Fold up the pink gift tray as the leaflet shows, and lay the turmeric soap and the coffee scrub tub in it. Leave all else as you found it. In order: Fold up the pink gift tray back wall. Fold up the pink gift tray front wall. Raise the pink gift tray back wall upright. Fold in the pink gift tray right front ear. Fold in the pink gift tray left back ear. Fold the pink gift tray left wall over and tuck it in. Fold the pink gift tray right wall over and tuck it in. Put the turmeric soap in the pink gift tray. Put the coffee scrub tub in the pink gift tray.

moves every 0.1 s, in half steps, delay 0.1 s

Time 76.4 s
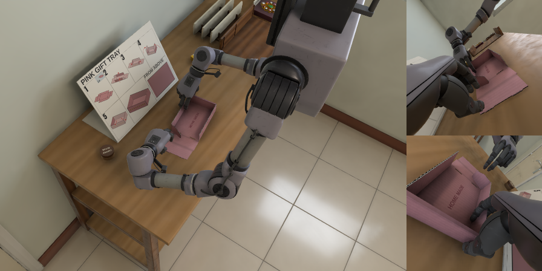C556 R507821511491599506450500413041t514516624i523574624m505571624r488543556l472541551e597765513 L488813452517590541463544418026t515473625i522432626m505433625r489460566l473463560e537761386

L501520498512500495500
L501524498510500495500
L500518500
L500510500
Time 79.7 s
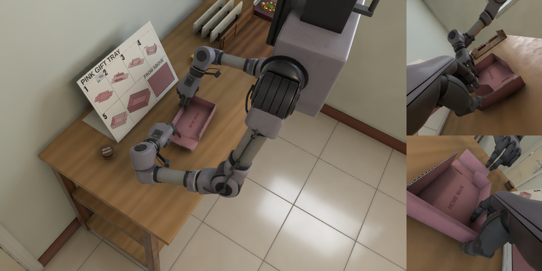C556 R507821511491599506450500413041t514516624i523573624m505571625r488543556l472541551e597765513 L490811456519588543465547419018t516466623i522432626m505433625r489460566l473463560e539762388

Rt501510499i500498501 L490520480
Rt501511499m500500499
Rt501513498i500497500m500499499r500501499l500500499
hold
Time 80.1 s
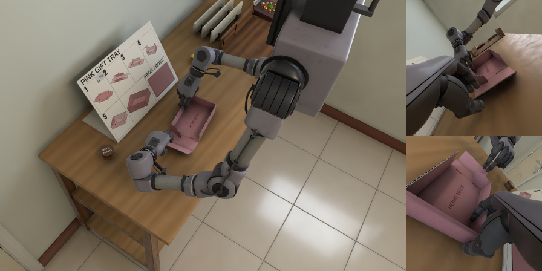C556 R507821511491599506450500413042t514516624i523574624m505572624r488542558l472540553e597765513 L488815451519588543465547419026t515473625i522432626m505433625r489460566l473463560e536761387

Rt501514498m500499500r500501498 L501500498
Rt502515498i500495501m500499500l500501499
Rt502517498i500494501m500498500 L504506501492500504500
L506516508478500510500
Rt502516498 L508520515476500509500t500498500i500502500m500501500
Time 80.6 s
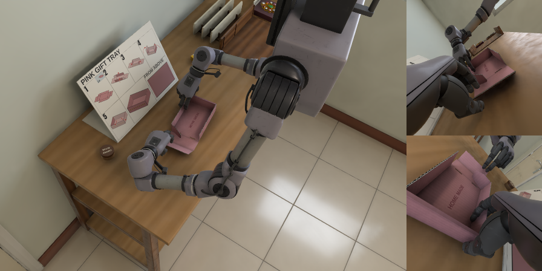C556 R507821511491599506450501413040t514516625i523574624m505570624r488543556l472540551e597765513 L488816452517590539464543417026t515473625i522432626m505433625r489460566l473463560e537761387

Rt502513498i500496500m500501500 L508514515487500507500
Rt501510498i500497500m500502500 L511508512t500496500i500504500m500503500
Rt501508499i500498501m500503501r500500501 L515504513500500500500t500495499i500503499m500502499l500500499
Rt501508499i500499501r500499502l500499501 L513500512t501487496i499507498m500506498r500500498l500500498
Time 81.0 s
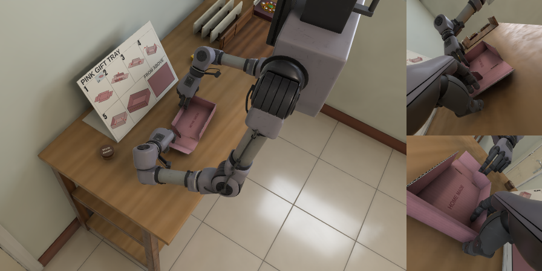C556 R507821511491599506450501413041t514516624i523574624m505571624r488543556l472541551e597765513 L490819455513594531462534414021t515471625i522435626m505435625r489460566l473463560e539762389

Rt501512499i500497501m500499500 L510498507t500498500i500503500m500502500r500500499l500500499
Rt502515498i500496501r500499500 L506494506t500499501i500503501m500503501r500500501
Rm500498499r500500499 L505488506503500499500i500502501m500502501r500500501l500500501
Rt502514498r500501499l500501499 L503488505t500498500i500503500m500504500
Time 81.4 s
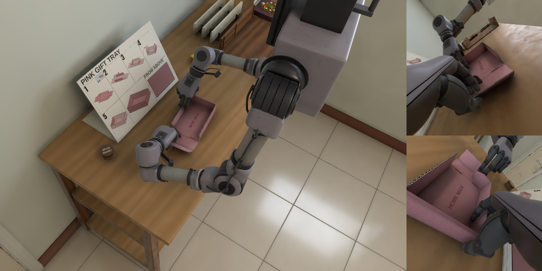C556 R507821511491599506450501413041t514516624i523574624m505571624r488542557l472540552e597765513 L492818457513594531462534414013t515466624i522440625m505438625r489460566l473463559e541763390

Rt501513498r500501499 Lt500495498i500503499m500502499
Rt501512498m500501500 Lt501486495i499506497m500505497r500500497l500500498
Lt502481493i499509497m500507497
Ri500497501 Lt503476489i499512495m500510495r500500497l500500497
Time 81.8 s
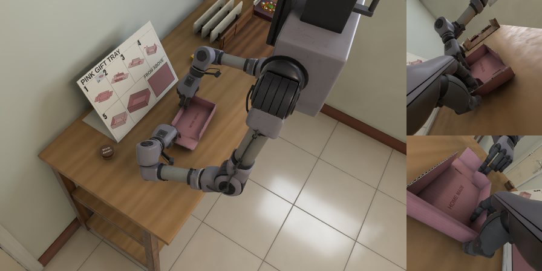C556 R507821511491599506450500413041t514516624i523574624m505571624r488543556l472541551e597765513 L493817458514594532463535414001t515460622i521445624m505443623r489460565l473462559e542763390

Lt504475487i499514494m500510495r500500497l500500498
Rt502514498i500496500m500499500 Lm500510494r500500497l500500498
Lt504475487i499515493m500512494r500500497l500500498
L501498498i499516493r500500497l500500498
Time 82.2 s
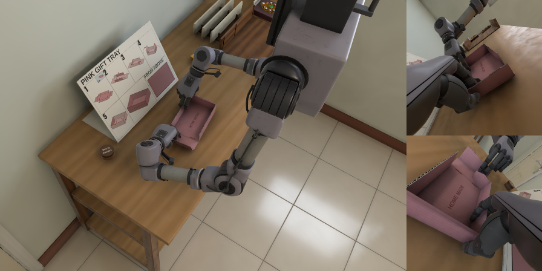C556 R507821511491599506450500413041t514516624i523574624m505571624r488543556l472541551e597765513 L493817458514594532463535414000t515456621i521445624m505445623r489460561l473462556e542763390

L500492500497500501500l500500498
L501482503493500502500r500499497l500499498
L504472508491500503500
L508462515487500507500
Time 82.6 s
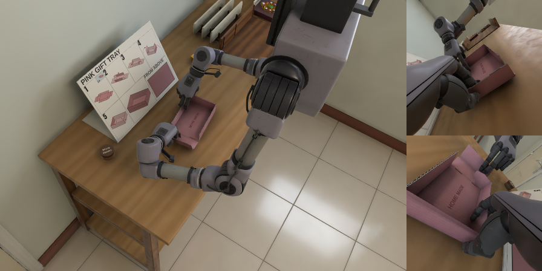C556 R507821511491599506450501413041t514516624i523574624m505571624r488543556l472541551e597765513 L493815459513595529462532413000t515456621i521446624m505445623r488459558l473462553e542763390

L509456524485500508500t505474486i499517492m500513493r500499499l500499498
R504524501 L513458533483500507500
L516460543481500509500
L518466548481500509500
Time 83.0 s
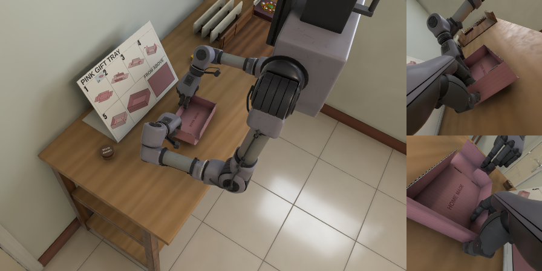C556 R507820511493600503448499414041t514517624i523575624m505570624r488543556l472541551e596765514 L496808463508598517460519410000t515457622i521446624m505446624r488458556l472461551e545764393

Rt502511499i500496501m500500501 L519478546481500509500t503479491i499513495m500510495r500499500l500499500
L512488523491500503500t501493497i500504498m500504498
Rt501510499m500501500 L504490501503500499500t500501500i500500499m500500499r500501500l500501500
Rt501509499i500497501 L503476471514500494500i500500499m500500499r500501500l500501500
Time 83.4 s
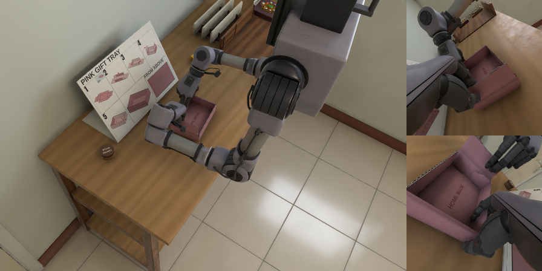C556 R507820511492599506450501414040t514517624i523574624m505571625r488543556l472541551e597765513 L498804471503600508460508409000t515458622i521446625m505445624r488457556l472460551e549765403

Rt501507499i500498501m500502500 L506460447522500490500i500501500
Rt501506499i500499501r500499501l500499501 L503466417525500489500i500501500
Rr500499502l500499502 L494482400523500488500t501501499i500498500m500498500
Rt501508499i500498501 L485512395518500491500t500508501i501492500m500492501r500501504l500501503
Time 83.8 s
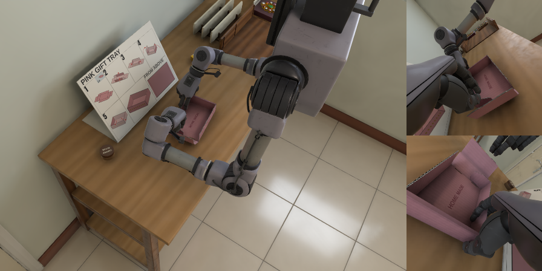C556 R507821511491599506450501413041t514517624i523574624m505572625r488542556l472540551e597765513 L499797459509597523461525411000t515459622i521446624m505445623r488458556l473461551e548764390

Rt501511499i500497501m500499500 L481540408514500494500t500506502i500495501m500495502r500501505l500501505
Rt502514498i500496500m500498499r500501499l500500499 L489566436510500495500t500509502i501493501m500494501r500501505l500501506
Rt502515498 L497574470508500496500m500496501r500501506l500501505
Rt502514498 L506552506508500496500t500508501i501493501m500493501
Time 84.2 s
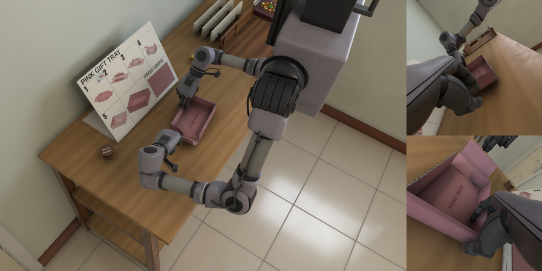C556 R507821511491599506450501413040t514517624i523573624m505571624r488543557l472540552e597765513 L496806443514594532462535414014t515467624i522438625m505438625r489460561l473462556e546759374

Rt501513498i500496501r500500499l500501499 L512520527509500497500t500503501i500498501m500498501r500500504l500500502
Rt501512499 L518496541512500495500t500504500i500496500m500496500
Ri500497501m500500501 L523488547517500493500t500506500i501494500m500495500
Rt501511499 L525488552519500491500t500508500i501492500m500492500
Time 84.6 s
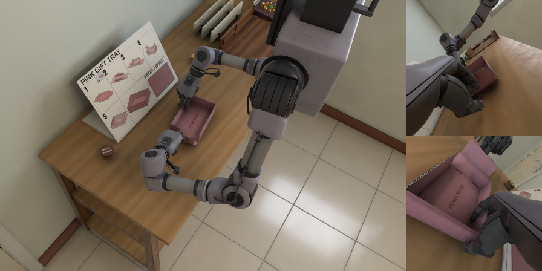C556 R507821511491599506450501413040t514517624i523574624m505571624r488543556l472540551e597765512 L499810450517590540464544418024t515472624i522434625m505433625r489460566l473463559e547761379

Rt501510499m500501501 L526494557520500490500m500494500
Rt501509499i500498501m500501500 L525504552519500491500i500498500
Rt501507499i500499501m500502500r500500501l500499501 L521512547517500493500
Rt501506499r500499502l500499502 L518514537510500495500
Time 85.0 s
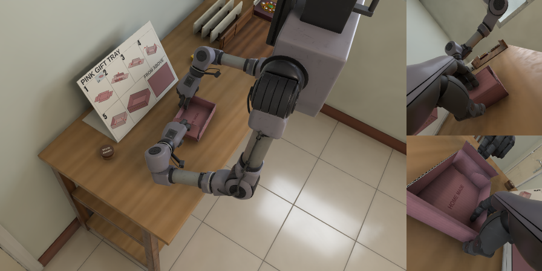C556 R507821511491599506450501413041t514517625i523574624m505572625r488543556l472541551e597765512 L505809462523582553467558425038t515479624i523427626m505426625r489460566l473462559e550763388

Ri500500501r500499503 L514512530t500498500i500502500m500502500
Rt501509499i500498501m500500499 L510508522497500503500t500496500m500501500
Rt501512498i500497500m500498499r500501500 L510506520491498503500t501490498i500505499m500504499r500500498l500500499
Rt502514498i500496500m500498499r500501498l500500499 L513508519483500507500t502479495i499510498m500509498r500500497l500500498
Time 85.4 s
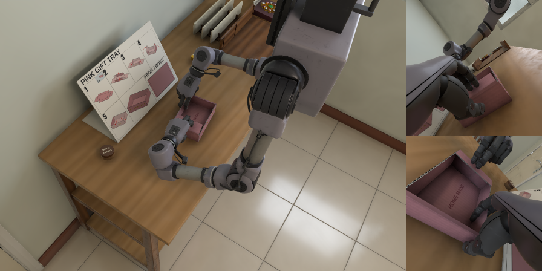C556 R507821511491599506450501413041t514517624i523573624m505572624r488542559l472540553e597765512 L507811468523581554467559426034t515477624i523429626m505428625r489460566l473462559e552764394

Rt502515498m500498500 L512514514476500509500t502481495i499510498m500509498l500500497
Rr500500498l500501498 L510518507470500514500t501490498i500505499m500505499r500500497
L512522508468500515500t500498500i500499500m500498500r500500497l500500498
Rt502514498 L513522506466500514500t500502501m500496501r500499498l500499499
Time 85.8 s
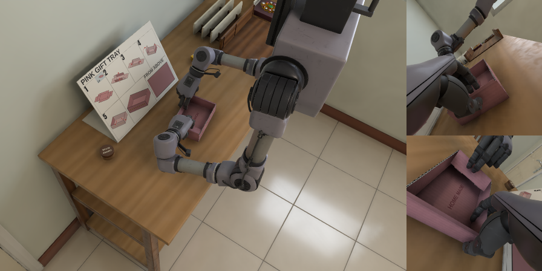C556 R507821511491599506450501413040t514517624i523573624m505570624r488543556l472540551e597765513 L508814469516591538463541417016t515467622i522436624m505435623r489460562l473462556e555765395

Rt502512498i500497501m500501500 L510520501464500514500m500497501r500499500
Ri500497501 L508512496464500516500t501498500l500500501
Rt501510499i500498501m500501500 L506506495466500514500t501495499i500502500m500503500r500500501
Ri500497501 L503502497479498508500t501494499i500503500
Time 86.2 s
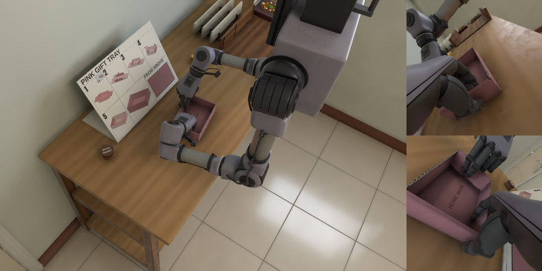C556 R507821511491599506450501413040t514517624i523574624m505571624r488543556l472541551e597765512 L510817469505599513460514409022t515469623i522434624m505432624r489459562l473462556e559765399

Rt501511499 Lt501494499i500504500m500504500l500500499
Rt502512498i500496501m500499500 Lt501493498i500505499m500504499
Lt501492498i500506499m500505499r500500499
Lt501491498i500506499
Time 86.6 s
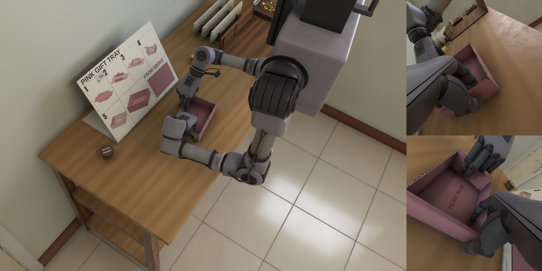C556 R507821511491599506450501413040t514517624i523574624m505571624r488543556l472541551e597765513 L510817468503600507461508408015t515466623i522436624m505436624r489459562l473462555e561765401

Lt501490498i500505499m500504499
L502500501t501489497i500505499m500504499r500500499l500499499
Rt501511499i500497501 L504500501t501488496i500506498m500505498
L506500502500502500500t501486495i499507498m500505498
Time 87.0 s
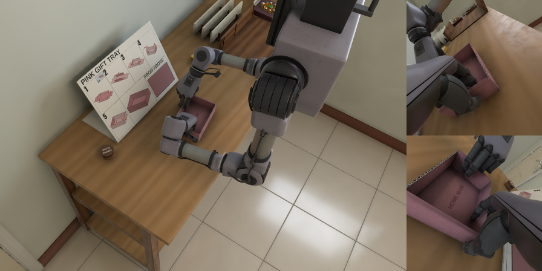C556 R507821511491599506450501413040t514517624i523573624m505571624r488543556l472541551e597765513 L509817468503600507461508408009t515463623i522440624m505440624r489459561l473462555e560765401

Lt502485494m500505498
L503500503500500500500t503484494r500499499l500500499
Ri500498501 Lt503482493i500507498m500505498
Rt502511499m500501501 Lt503482493r500499498
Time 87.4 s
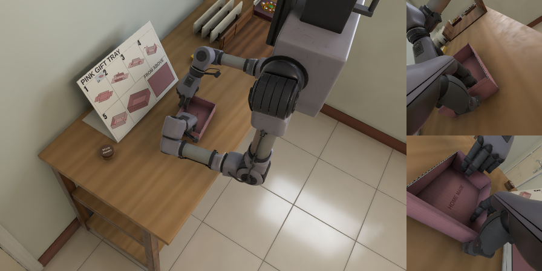C556 R507821511491599506450501413040t514516624i523573624m505571624r488543556l472541551e597765513 L510818468503600507460507409006t515463623i521442624m505442623r488459560l473461554e561765401

Rt502510499 L501498503496500492500t503480492i499508497m500506498
Ri500499501 L500498500488500479500t503479491i499508497m500506498
Rm500501500 L497498501482500471500t504478491i499509497m500507498l500499499
Rt501509499r500500501l500499501 L496500505481502467500t504478491i499510497m500508497
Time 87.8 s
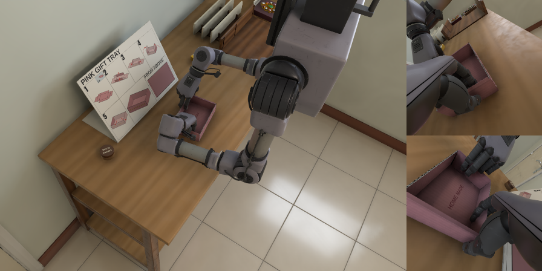C556 R507821511491599506450501413041t514516624i523573624m505572625r488543556l472541551e597765513 L510818468512599501461505408004t514461622i521442624m505442623r488458558l473461554e558765402

Rm500501500 L496504505481502473500t504478490i499511496m500509496
L500510506483500488500t504476489i499512495m500509496r500500499
Rl500500501 L503516505482500498500t504475488i499512495l500500499
L503522505480500502500
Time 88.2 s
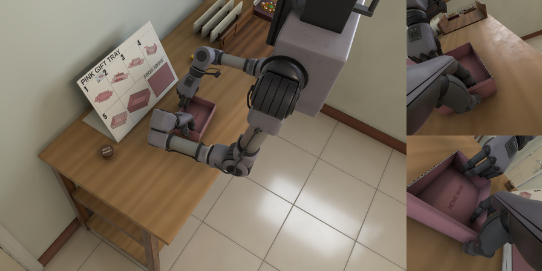C556 R507821511491599506450501413041t514516624i523573624m505572625r488543557l472540552e597765513 L510818468525596488460499408000t515460622i521445624m505445622r488458556l472460553e549765408

L503524503480500504500t504475489m500509497r500500501
L504524501481498507500t503476489i499510496m500508497r500500501l500499499
Rt502510499 L504526499482498505500t503477490m500507497
L503526497482498503500t502478491i499509497
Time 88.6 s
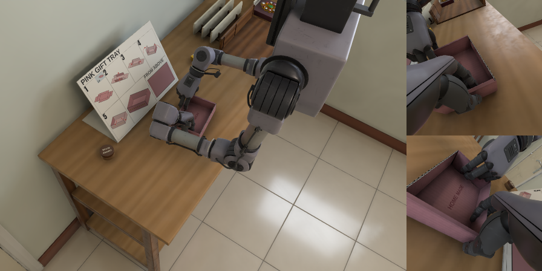C556 R507821511491599506450501413041t514516624i523573624m505572625r488543557l472540552e597765513 L509819468520595476461486409001t516461623i521446623m505445622r488457555l472460551e551764413

Rl500500499 L502526494485498501500t502478491i499508497m500506498r500500501
Rt502511499i500498501 L502526492491500501500t502479491i499507497
Rm500499500r500500499 L502526492494500500500t502479492i500506498m500505499
Rt502510499 Lt502480492i500505498m500504499
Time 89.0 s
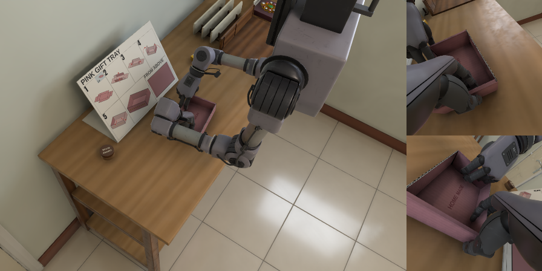C556 R507821511491599506450501413041t514517624i523573624m505572625r488543557l472540552e597765512 L509820469517594470461478410001t516462623i521447623m505446622r488457554l472459551e552764416

hold
L503522490t502481493
Li500504499m500503499
Rt501509499i500499501m500501500r500500501 Lt502482493
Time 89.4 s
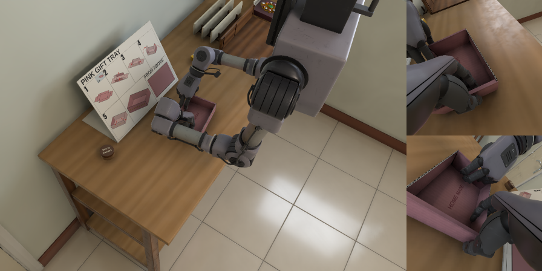C556 R507821511491599506450501413041t514517624i523573624m505572625r488543556l472540551e597765512 L509820469517594469461477411002t516463624i521447623m505446622r488457554l472459551e552764416

Rt501508499
Rl500500501 L503518490t501491497i500502499m500502500r500500501
Rt502509499 L503514490t499500500i500500499m500501500
Rt502510499i500498501m500499500 L502510492499498496500t500501500m500499500
Rl500500499 L502504492502498494500i500499500
Rr500500499 L504494493511500497500r500500501
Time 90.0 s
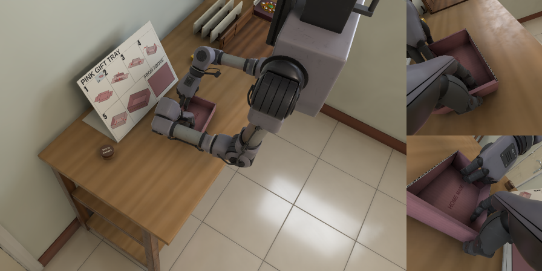C556 R507821511491599506450501413041t514517624i523574624m505573625r488543557l472540552e597765512 L509820469517594469462477410004t515465624i521446623m505446622r488457553l472459551e552764416

L505480491522502503500m500499500
L505468491527502508500t500503499i500496500m500496500
L504462495526502510500t500509500i501489501m500490501r500502504l500502503
Rt501509499r500500501 L504464495522502511500t500505500i501493501m500495501
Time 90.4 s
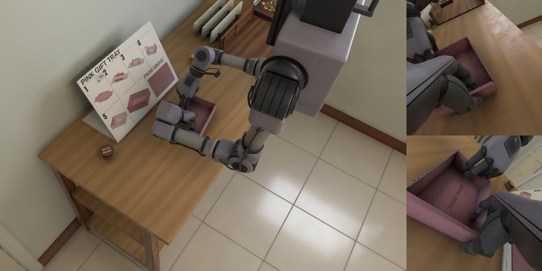C556 R507821511491599506450501413041t514517624i523573624m505572625r488543556l472540551e597765513 L510816468514597482461489409007t515465624i521444623m505443622r488457554l472459551e555765411

Rl500500501 L504464495522502511500t500506501i501492502m500493502r500501505l500502505
Rt501508499i500499501m500501500 L502472494517500507500t500504501i501494501m500494502r500501506l500501504
Lr500501506l500501504
L501498498502500501500t500503500r500501505l500501503
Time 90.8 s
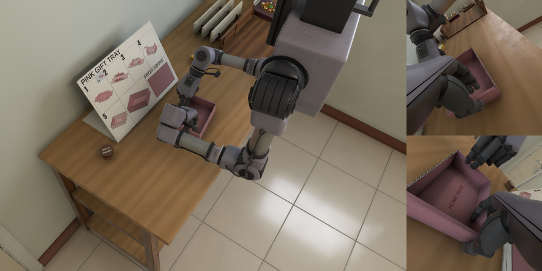C556 R507821511491599506450501413041t514517624i523573624m505572625r488543557l472540552e597765513 L510809468506600496461499408024t515473624i522434625m505434624r488459560l473462556e559765405

Lr500500503
Rt502510499i500498501m500499500 Lr500500502
Rr500500499l500500499 Ll500500501
Rt502511499
Rt502510499 L499502497
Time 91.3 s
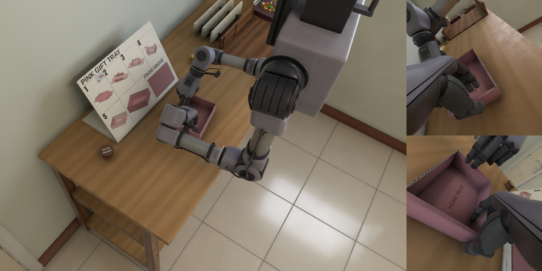C556 R507821511491599506450501413041t514517624i523573624m505572625r488543557l472540552e597765513 L510809468506600497460500408030t515476624i522431625m505431625r489460566l473463559e559765404

hold
Rt502509499
Rt501508499r500500501
Ri500499501m500501500l500500501
R504522501 L499498497t500502500i500498500m500497500
R509512505506504495500t501506499i500500501m500502500r500499503l500499502 L490476493500494500500t500503500i500497500m500496500
R512498508502506492500t501503500i500502501m500503500r500499505l500498505 L480454485499488502500t500502500i500498500m500498500
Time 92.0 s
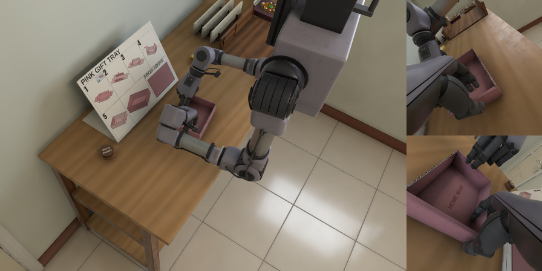C556 R507821511491599506450501413041t514517624i523574624m505573625r488543557l472540552e597765513 L510809468506600497461500408031t515476624i522431625m505431625r489460566l473463559e559765404

R510474507501504492500t501498500i500503501m500505500r500499505l501498506 L466454475499480502500t500504500i500496500m500496500
R505448506500500494500t501498500i500501500m500503500r500499506l500499506 L457468470500474500500t500502500i500498500m500499500
R499434504499500496500t501495500i500504500m500504500 L448482465499472502500t500505500i500495500m500495500
R498434506t500498500i500501500m500501500r500499503 L448490467499470502500t500502500i500499500m500499500
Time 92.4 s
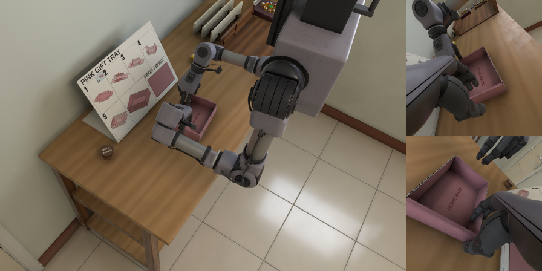C556 R509815513496600506448503415045t515517624i523577625m505577625r489541563l473537558e597765514 L503800463506600498473500404039t515480624i523427625m505426625r489460566l473463559e554765398

R504442520499502497500t500496500i500504500m500504500 L451496470499472502500t500504500i500496500m500496500
R506448540498504499500t500499500i500501500m500501500 L447500469499472502500t500501500i500499500m500499500
R508464559496506501500t500495500i500504500m500504500 L442500471499472502500t500504500i500495500m500496500
R511478573496506501500t500498500i500501500m500501500 L439502474499470502500t500501500i500499500m500499500
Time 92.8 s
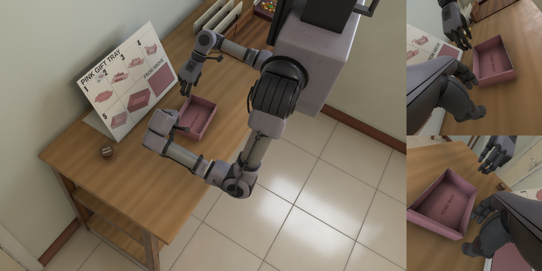C556 R510802517497600505447503415051t515514624i523580625m505581625r489540566l473538559e597764520 L492798456505600499494499400045t515483624i523423625m505423625r489460566l473463559e548763387

R513490580496506501500t500495500i500504500m500504500 L436504478499472504500t500505500i500496500m500496500
R512496581495508503500t500499500i500501500m500501500 L431504478501472504500t500501500i500499500m500499500
R512500581495508503500t500496500i500504500m500504500 L429504480501472504500t500505500i500496500m500496500
R513502580496508501500t500499500i500501500m500501500 L429504480499472502500t500501500i500499500m500499500
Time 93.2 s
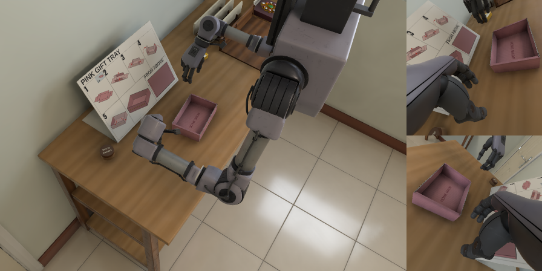C556 R512799533496600502442499418058t515510624i524583625m505583625r489540566l473538559e601760535 L478799451504600500515499401052t515486624i523420625m505420625r489460566l473463559e540761381

R512504581496508501500t500496500i500505500m500504500 L424506482499470502500t500504500i500496500m500496500
R513506580495508503500t500499500i500501500m500501500 L423504486499472504500t500501500i500499500m500499500
R514508580495508503500t500496500i500504500m500504500 L423506484499472504500t500504500i500496500m500496500
R513508580495508503500t500499500i500501500m500501500 L425506487499472504500t500507500i501494500m500493500
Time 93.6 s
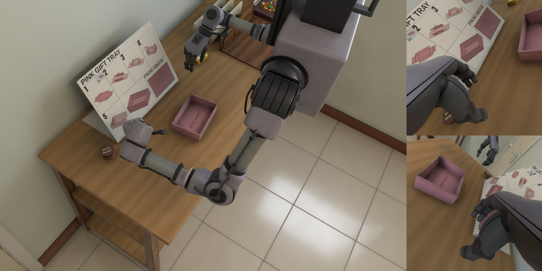C556 R515799550495600498438495422064t515508624i524587625m505586625r489540566l473538559e604755547 L462800447503600500536499407057t515489624i524417625m505417625r489460566l473463559e532758380

R511508579496508501500t500495500i500504500m500504500 L422506488499472504500t500510500i501490500m500490500
R512508581496508501500t500499500i500501500m500501500 L421506490499472504500t500509500i501491500m500491500
R512508581497508503500t500495500i500504500m500504500 L421506490499474502500t500506500
R513508578497506503500t500499500i500501500m500501500 L426506489499474502500
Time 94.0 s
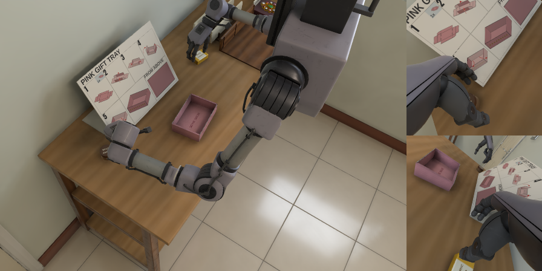C556 R517801567494600494433491426070t515504624i524589625m505589625r489540566l473538559e603749555 L445801444501600500554499416076t515498624i525408625m505408625r489460566l473463559e524756383

R511508564497506501500t500495500i500505500m500505500 L435506492499478504500
R506506546498504499500t500493500i501507500m500507500 L453504496499484504500
R504504527t500490500i501507500m500510500 L475502498499492502500
R501502509500502500500t501490499i501510499m500511500
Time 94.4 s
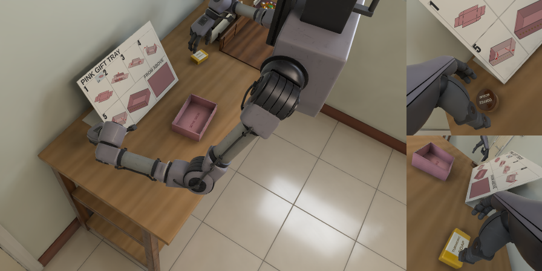C556 R519802581492599491431488429079t515499624i525594626m505594625r489540566l473538559e601745561 L432802443500600500567500425081t515501624i525406625m505406625r489460566l473463559e517753386

Rt501493498m500508500
Rt500496499 L503502499
Ri500502500
Rt500499500
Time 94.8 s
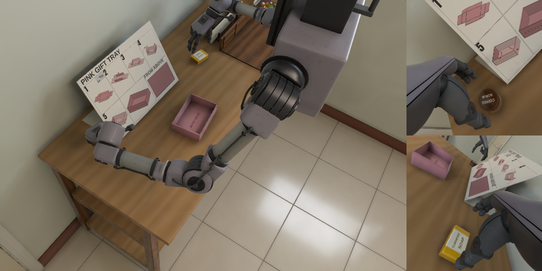C556 R520802582492599491430488430096t515490623i526604625m505605625r489540566l473538559e601745561 L431802442500600500567500426081t515501624i525406625m505406625r489460566l473463559e516753387

L499500502
hold
hold
hold
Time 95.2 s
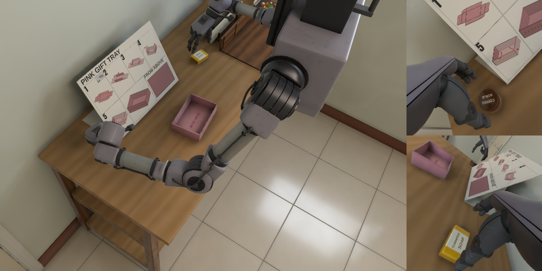C556 R520802582492599491430488430096t515488623i526605625m505605625r489540566l473538559e601745561 L431802443500600500567500426081t515501624i525406625m505406625r489460566l473463559e516753387

R502514501500498500500t500501500i500498500m500498500 L497512503t500498500i500502500m500502500
R504528501t500501500i500499500m500499500 L494526505t500497500
R504540501500498500500t500503501i500498501m500498500 L494536505t501489501i500506501m500505500r500500499l500500499
R504546501t500502501 L497542501t500499500i500501500m500501500r500500501l500499500
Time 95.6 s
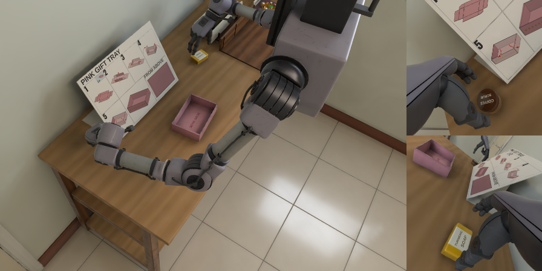C556 R520806582492599491431488429096t515490623i526603625m505604625r489540566l473538559e600746560 L430805443500600500567500426077t515499624i525407625m505407625r489460566l473463559e516753388

R503550499500498500500 L497546501l500500501
R501548498m500499500 L500544500m500499500r500500501l500500501
R498538499 L500536500t500502500
R500528500t500502500i500499500m500498500 L500526500t500499500i500502500m500502500
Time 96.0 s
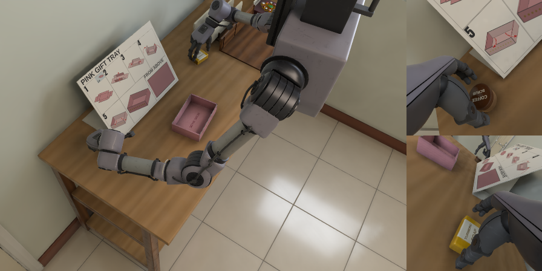C556 R520816582492599491431488428096t515491624i526602625m505603625r489540566l473538559e595747559 L430815443500600500567500426075t515498624i525408625m505408625r489460566l473462560e515753391

R502516501i500498500m500499500 L500514500t500497500m500501500
R499508502t500506502i500498501m500496501l500500499 L500508500t500491501i500505501m500504500r500500498l500500498
Rt500501500i500499500m500498500l500499500 Lt500499500i500503500m500502500r500500499l500500499
R498502499t500503500i500496500m500495500l500499500 L500502500t500497500i500504500m500505500
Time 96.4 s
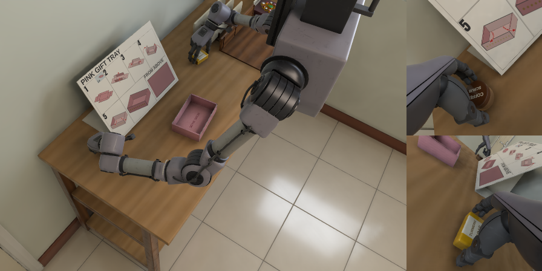C556 R520819582492599491431488428090t515495625i525601626m505600625r489540566l473538559e593747558 L430818443500600500567500426067t515493625i524412626m505411625r489460566l473462559e515753392

R500502500l500500501 Lt500497500i500501500m500502500
Rt500503500i500497500m500495500 L500502500t501489499i500504500m500506499r500500498l500500498
Rt499504500i500497500m500496500 Lt500500499i500502500m500502500r500500501l500500501
Rt500502500i500499500m500499500 Lt500500499i500504500m500503500l500500501
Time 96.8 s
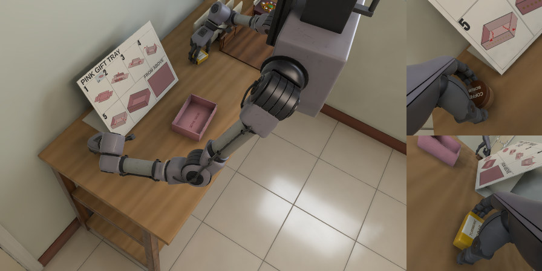C556 R520820582492599491431488428083t516498625i525596626m505595625r489540566l473537560e592747558 L430818443500600500567500426057t515488625i524415626m505416625r489460564l473462558e515753393

Rt500510501i500496500m500496500r500500499l500500498 Lt500496500m500503500r500500501
Rt500501500i500499500m500499500r500500501l500500499 Lt500486499i500505499m500506499r500499498l500500498
Rt500503500m500497500r500500501 Lt500500501i500500499m500501500r500500501l500500501
Rt500508500i500496500m500494500r500500498l500500499 Lt500501500i500501500m500502500r500500501l500500501
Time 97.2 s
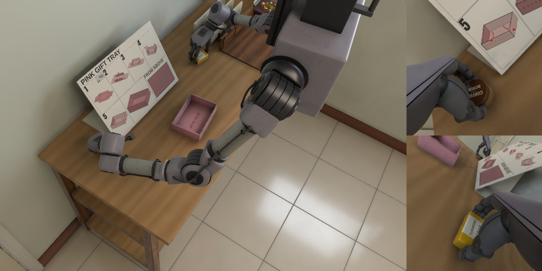C556 R520820582492599491431488428075t515503625i525593626m505593625r489540566l473538559e592747558 L430818443500600500567500426049t515483624i524418625m505420625r489459565l473462558e515753393

R500502500t501519500i499492501m500490500l500500497 L500502500t500498500i500502500l500500501
Rt501521499i499490501m500489499r500500497 Lt500489499i500506500m500504500r500500498l500500498
Rt501523498i499489500m500487498r500500497 Lt501482498i499509500m500507499r500500497
Rt501522498r500500497l500500498 Lt501483497i499509499l500500497
